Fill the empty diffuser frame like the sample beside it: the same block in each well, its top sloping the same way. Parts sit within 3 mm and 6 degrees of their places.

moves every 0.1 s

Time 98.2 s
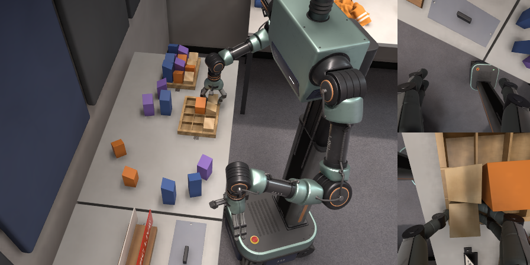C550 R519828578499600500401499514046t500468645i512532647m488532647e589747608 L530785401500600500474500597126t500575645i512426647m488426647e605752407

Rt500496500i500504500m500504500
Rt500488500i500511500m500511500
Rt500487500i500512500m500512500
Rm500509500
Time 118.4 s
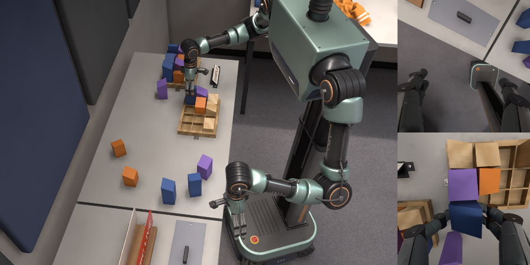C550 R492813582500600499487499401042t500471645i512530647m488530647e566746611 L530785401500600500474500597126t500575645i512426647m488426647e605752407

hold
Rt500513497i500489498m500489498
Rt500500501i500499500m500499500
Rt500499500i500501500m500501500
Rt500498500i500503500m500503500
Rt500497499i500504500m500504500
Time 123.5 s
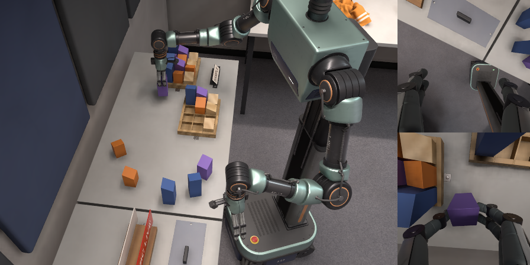C550 R457811597500600500502500400042t500470645i512529646m488529647e537745599 L530785401500600500474500597126t500575645i512426647m488426647e605752407

R519458484500528500500
R523460481500538500500
R524462480500543500500
R524462479500545499500
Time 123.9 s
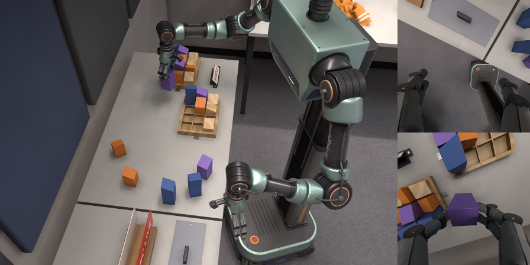C550 R467793589499600501449500414042t500470645i512529646m488529647e544743607 L530785401500600500474500597126t500575645i512426647m488426647e605752407

R524463479499546499500
R525467479499545500500
R528475476499544500500
R532484472500544500500
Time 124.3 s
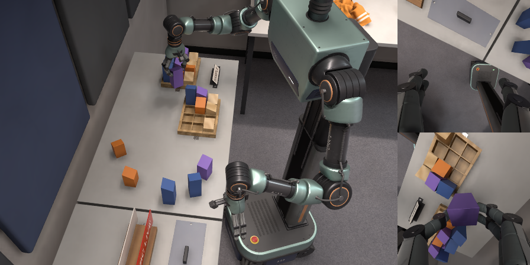C550 R477781579499600500408500461042t500470645i512529646m488529647e547741612 L530785401500600500474500597126t500575645i512426647m488426647e605752407

R534492470499544499500
R532497472499540500500
R525499479500529500500
R517499486500518499500
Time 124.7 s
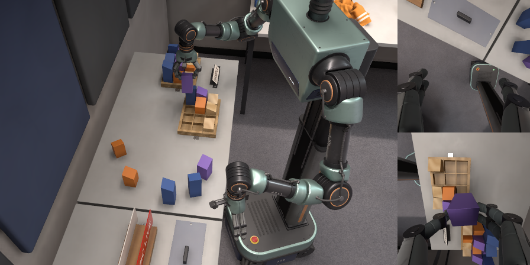C550 R489780569499600501400499509042t500470645i512529646m488529647e554746608 L530785401500600500474500597126t500575645i512426647m488426647e605752407

R508499493499508499500
hold
R501499500500501500500
R501499501
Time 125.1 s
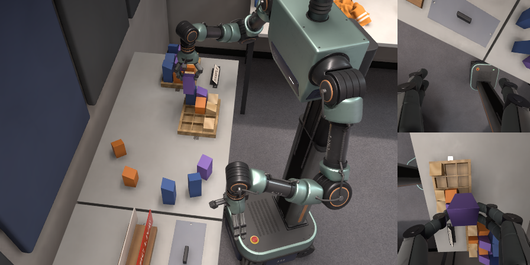C550 R490780568500600500401500514042t500470645i512529646m488529647e554748606 L530785401500600500474500597126t500575645i512426647m488426647e605752407

hold
hold
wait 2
R502500501
hold
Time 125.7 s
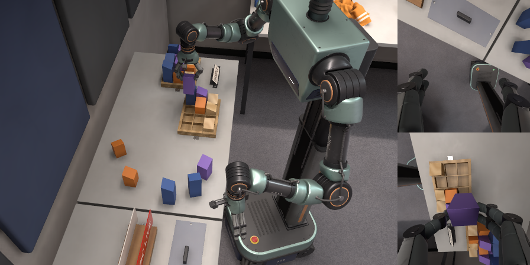C550 R490780568500600500401500514042t500470645i512529646m488529647e555748606 L530785401500600500474500597126t500575645i512426647m488426647e605752407

hold
hold
R501503500500499501500
R500509500
R501521500
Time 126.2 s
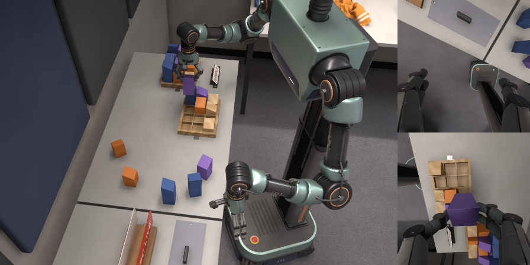C550 R490782568500600500401500513042t500470645i512529646m488529647e556748606 L530785401500600500474500597126t500575645i512426647m488426647e605752407

R501531500
R502537501
R501538500
R501537500
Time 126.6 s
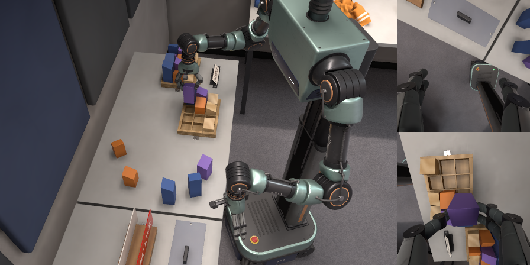C550 R490795568500600500401500513042t500470645i512529646m488529647e562753600 L530785401500600500474500597126t500575645i512426647m488426647e605752407

R501536500
R501528500
R501518500
R501508501
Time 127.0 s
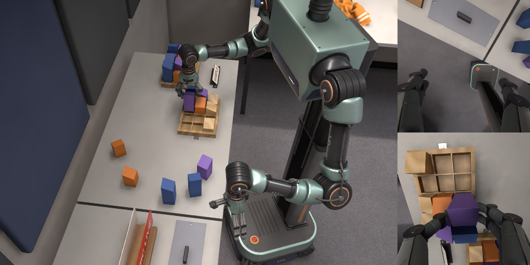C550 R490809568500600500401500513042t500470645i512529646m488529647e565756595 L530785401500600500474500597126t500575645i512426647m488426647e605752407

hold
hold
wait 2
R501500500
R501502500500501500500
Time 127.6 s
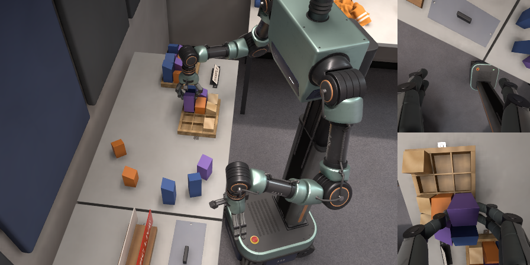C550 R490810568500600500401500513042t500470645i512529646m488529647e565756595 L530785401500600500474500597126t500575645i512426647m488426647e605752407

R501506500
R501508501
R501510501
R501510500
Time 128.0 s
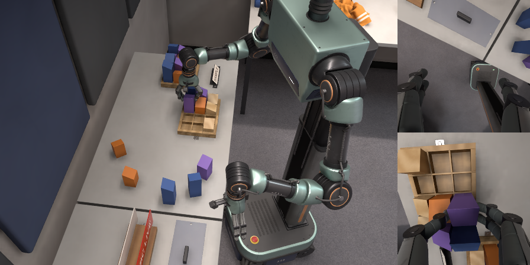C550 R490814568500600500401500514042t500470645i512529646m488529647e566757594 L530785401500600500474500597126t500575645i512426647m488426647e605752407

R502507500
R501502500
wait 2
Rt500520494i500484496m500484496
Rt500507499i500494499m500494499
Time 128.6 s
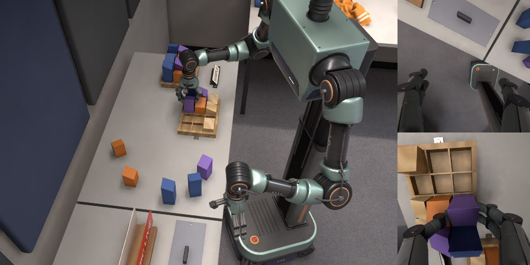C550 R490816568500600500401500514042t500470645i512529646m488529647e566757593 L530785401500600500474500597126t500575645i512426647m488426647e605752407

Rt500499500i500501500m500501500
Rt500498500i500502500m500502500
Rt500497500i500503500m500503500
Rt500497500i500504500m500504500
Rt500493500i500506500m500506500
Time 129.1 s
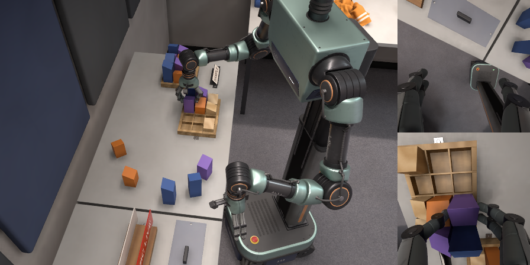C550 R490815568500600500401500514048t500467645i512532647m488532647e566757593 L530785401500600500474500597126t500575645i512426647m488426647e605752407

Rt500495500
hold
hold
Rt500499500
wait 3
R501497500
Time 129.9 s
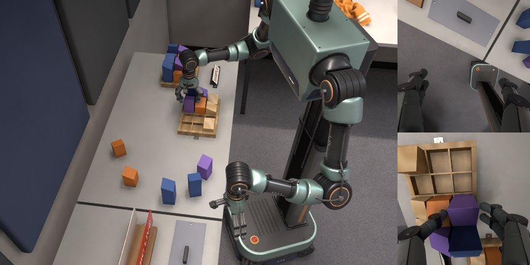C550 R490815568500600500401500514059t500461645i512537647m488537647e566757593 L530785401500600500474500597126t500575645i512426647m488426647e605752407

R501491500
R501482501
R501470501
R501462501
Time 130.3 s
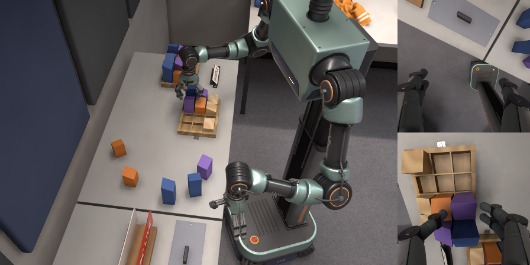C550 R490809568499600500401499514059t500461645i512537647m488537647e565756596 L530785401500600500474500597126t500575645i512426647m488426647e605752407

R501467500
R501477500
R501489500
hold
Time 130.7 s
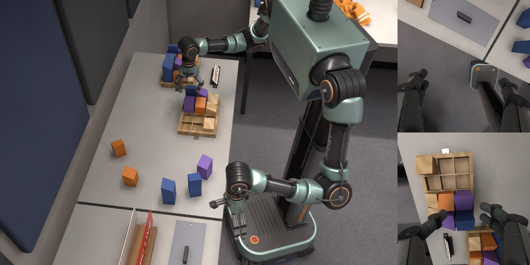C550 R490799568500600500401500514059t500461645i512537647m488538647e562753600 L530785401500600500474500597126t500575645i512426647m488426647e605752407

hold
hold
B500499497
B502497490
B504494479
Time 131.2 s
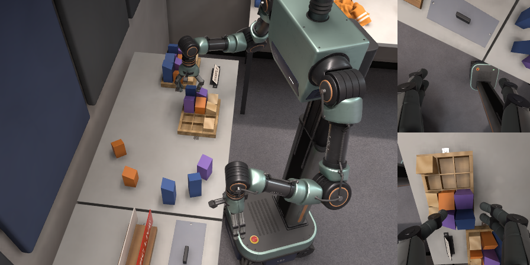C550 R491799569500600500401500515059t500461645i512537647m488538647e563753600 L529785402500600500475500597126t500575645i512426647m488426647e604752407

B505491468
B507488457
B508486448
B510483438
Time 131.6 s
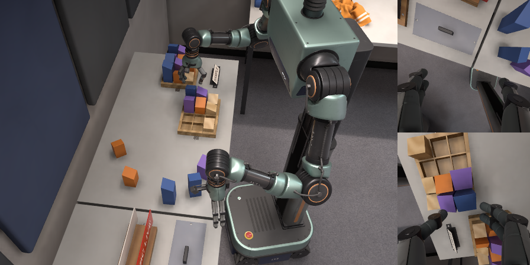C550 R494799583500600500403500524059t500461645i512537647m488538647e570753608 L516785412500600500484500599126t500575645i512426647m488426647e588752412

B510481432
B511479425
B512478421
B512478419
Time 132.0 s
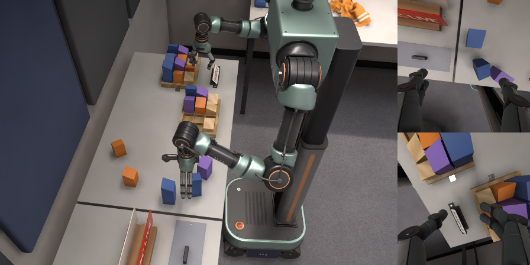C550 R507799614500600500411500546059t500461645i512537647m488538647e585753621 L489785443500600500507500600126t500575645i512426647m488426647e562752424

B513477416
B512477416
B512478420
B512478421
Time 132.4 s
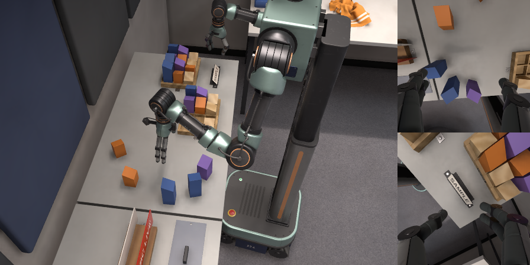C550 R527799643500600500424500566059t500461645i512537647m488538647e605753630 L470785481500600500531500595126t500575645i512426647m488426647e536752445

B511479426
B510482434
B509485443
B508487450
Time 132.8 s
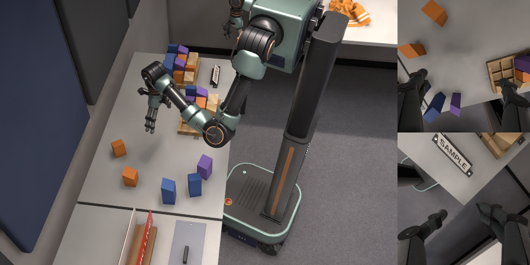C550 R549799663500600500439500579059t500461645i512537647m488538647e623753635 L461785515500600500549500587126t500575645i512426647m488426647e519752466

B506489461
B504492472
B503495483
hold
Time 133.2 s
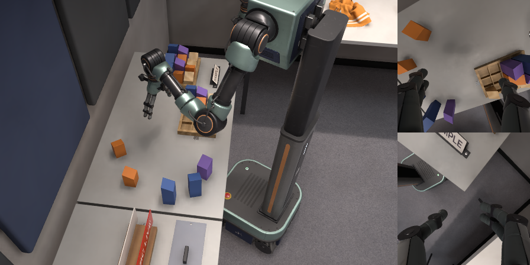C550 R560799670500600500446500584059t500461645i512537647m488538647e631753636 L459785531500600500556500583126t500575645i512426647m488426647e512752477

R500498498
hold
hold
hold
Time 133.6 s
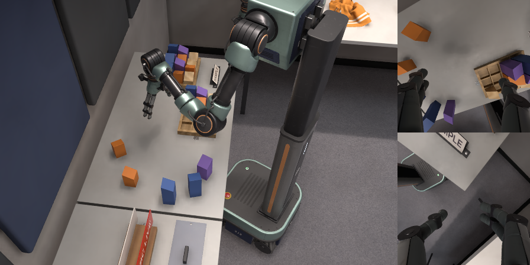C550 R560799669500600500446500584059t500461645i512537647m488538647e631753636 L459785530500600500556500583126t500575645i512426647m488426647e512752477

hold
L500503497500501500500t500498500i500502500m500502500
L497508491500504500500t500490500i500510500m500510500
L491511477500511500500t500488500i500512500m500512500
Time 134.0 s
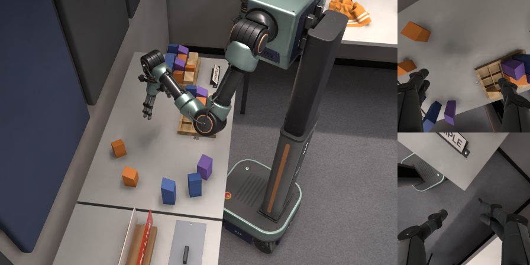C550 R560799670500600500446500584059t500461645i512537647m488538647e631753636 L459786530500600500557500582126t500574646i512428647m488428647e512751476

L485512465500518500500t500489500i500511500m500511500
L481515456500522500500t500492500i500511500m500511500
L479518452500525500500t500494500i500511500m500511500
L479520450501526500500t500495500i500511500m500511500
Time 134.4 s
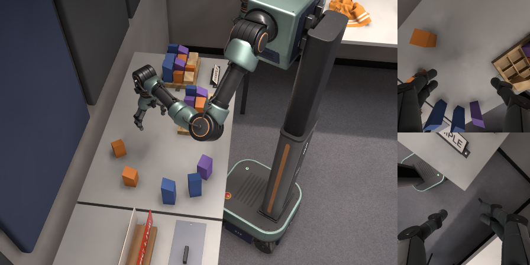C550 R560799669500600500446500584059t500461645i512537647m488538647e631753636 L452792515501600499576500564099t500560646i512443647m488443647e508739458

L479520452501526501500t500494500i500511500m500511500
L479521452500527501500t500493500i500510500m500510500
L479521452500527501500t500492500i500504500m500504500
L479521451500527500500t500491500i500503500m500503500
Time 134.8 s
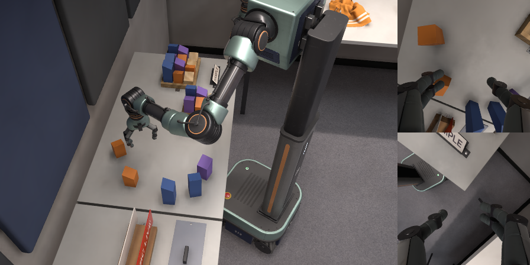C550 R560799669500600500446500584059t500461645i512537647m488538647e631753636 L443801495500600500595500531079t500552646i512456647m488456647e506727448

L479520452500526500500t500498500i500501500m500501500
L480519455500525500500t500497500i500507500m500507500
L482517460500523501500t500500499i500501500m500501500
L488512471500517501500t500496500
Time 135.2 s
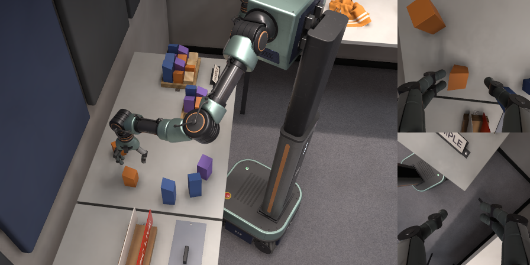C550 R560799669500600500446500584059t500461645i512537647m488538647e631753636 L433810474501600501600499492070t500547646i512460647m488460647e504726449

L493508481499510501500t500495499i500503499m500503499
L497503491499505501500t500487499i500510499m500510499
Lt500499500i500499500m500499500
hold
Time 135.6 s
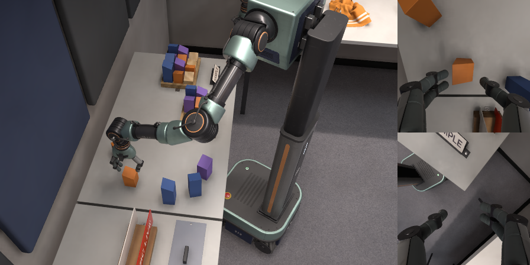C550 R560799669500600500446500584059t500461645i512537647m488538647e631753636 L431813469500600500598500482057t500538645i512464646m488464646e504727450

hold
hold
hold
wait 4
L501506500t500497500i500503500m500503500
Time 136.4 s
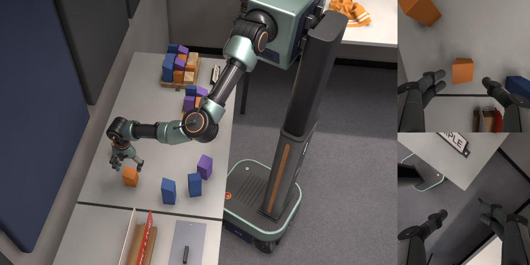C550 R560799669500600500446500584059t500461645i512537647m488538647e631753636 L431813469500600500598500482067t500543646i512459647m488459647e504727450

L501514500t500495500i500505500m500505500
L501523500
L500527500500500500500t500495500i500505500m500505500
L500524500t500495500i500505500m500505500
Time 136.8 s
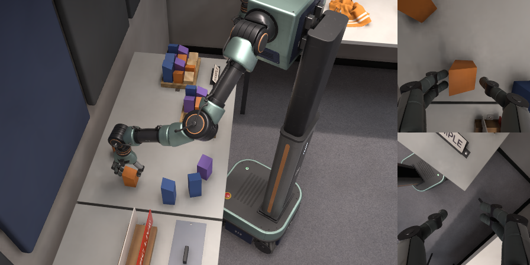C550 R560799669500600500446500584059t500461645i512537647m488538647e631753636 L431823469500600500598500483056t500537646i512464647m488464647e504734456

L501516500t500495500i500505500m500505500
L502508500t500495500i500505500m500505500
Lt500495500i500505500m500505500
Lt500495500i500505500m500505500
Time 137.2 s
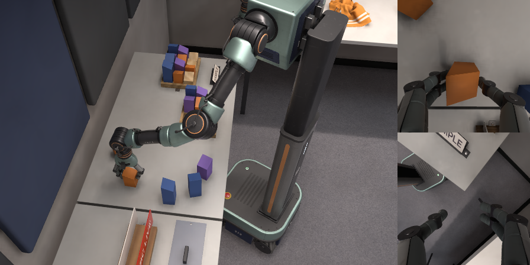C550 R560799669500600500446500584059t500461645i512537647m488538647e631753636 L431826469500600500598500482046t500532646i512469647m488469647e504736459

Lt500499500i500501500m500501500
Lt500490497i500507498m500507498
L501497500t500480494i500515496m500515496
L501491500t500473490i500521494m500521494
L503483501500499500500
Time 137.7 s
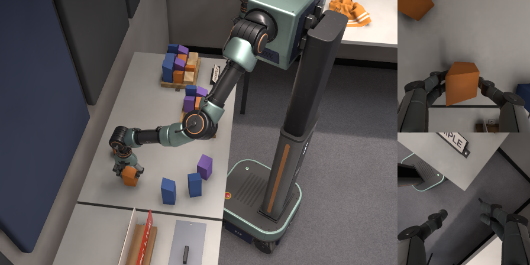C550 R560799669500600500446500584059t500461645i512537647m488538647e631753636 L431825469500600500598500482042t500530645i512470646m488470646e504736458

L509478507500495500500t500474491i500521494m500521494
L516476515500489500500
L527481527501482500500
L536487535501477500500
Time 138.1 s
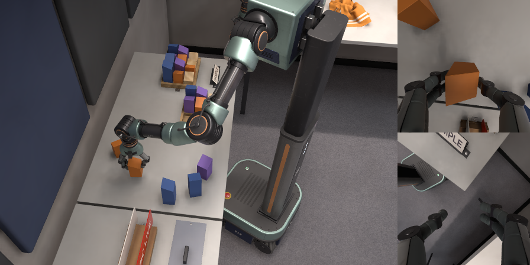C550 R560799669500600500446500584059t500461645i512537647m488538647e631753636 L437817475500600500600500497042t500529645i512470646m488470646e507730450

L540491539500475500500
L540491540500473500500
L539491540501473499500
L540491540501473499500
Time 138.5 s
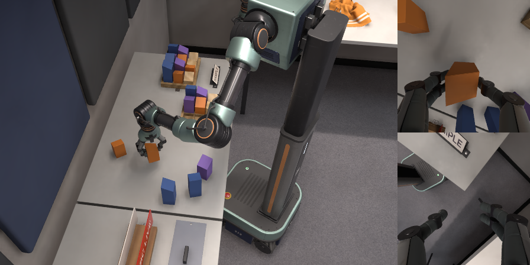C550 R560799669500600500446500584059t500461645i512537647m488538647e631753636 L455813493500600500593500538042t500529645i512470646m488470646e514730446

L540492540500474500500
L541492540500473500500
L541491540500473500500
L541491541500473500500
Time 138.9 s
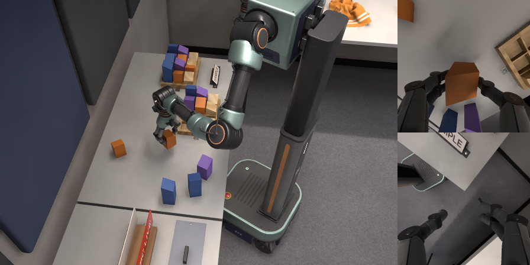C550 R560799669500600500446500584059t500461645i512537647m488538647e631753636 L471810510499600500572501569042t500529645i512470646m488470646e524740451

L540491541501473500500
L540492541501473499500
L539492538500474499500
L539492539500475500500
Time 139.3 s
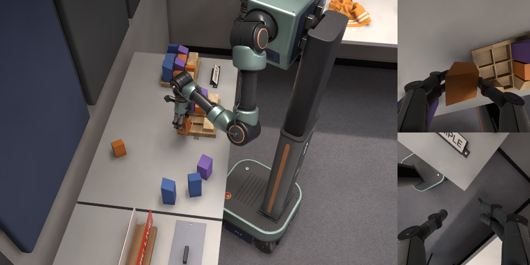C550 R560799670500600500446500584059t500461645i512537647m488538647e631753635 L487807527500600500541500591042t500529645i512470646m488470646e542755469

L537493536500477500500
L535494534500478500500
L527496525500483500500
L518498517500490500500
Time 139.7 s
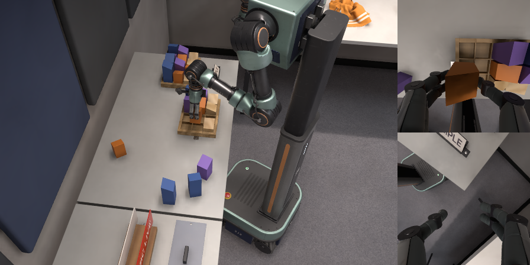C550 R560799670500600500446500584059t500461645i512537647m488538647e631753635 L499805539499600500515500599042t500529645i512470646m488470646e565760497

L508500507500496500500
hold
hold
hold
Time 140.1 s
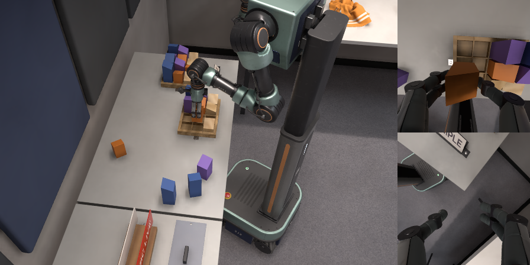C550 R560799670500600500446500584059t500461645i512537647m488538647e631753636 L500805541499600500513500599042t500529645i512470646m488470646e569759502

hold
hold
hold
L500500499
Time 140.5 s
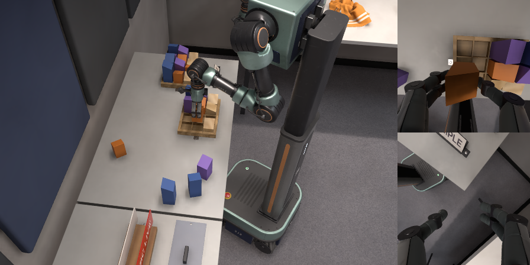C550 R560799670500600500446500584059t500461645i512537647m488538647e631753636 L500805541500600500513500599042t500529645i512470646m488470646e569759502

hold
hold
hold
L501503499499500500500
L501509499
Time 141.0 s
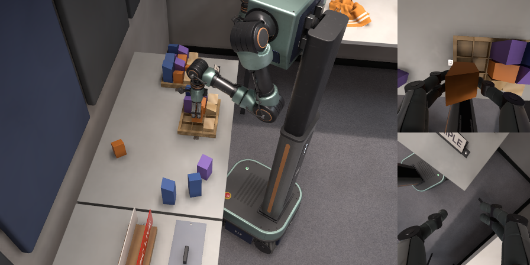C550 R560799670500600500446500584059t500461645i512537647m488538647e631753636 L500805541500600500513500599042t500529645i512470646m488470646e569759502

L501521499
L500529499
L500527499
L500518498
